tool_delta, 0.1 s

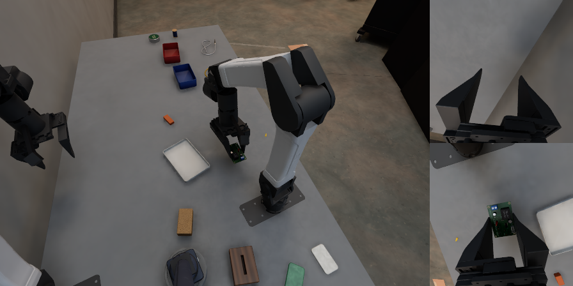R 68 569 394, 10 97 -24, -92 -1 -40, 44. L -433 506 324, 5 100 2, -90 5 -44, 75. Camera 637, 0 80 60, 100 0 0

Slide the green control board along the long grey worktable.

R502541487501498495495
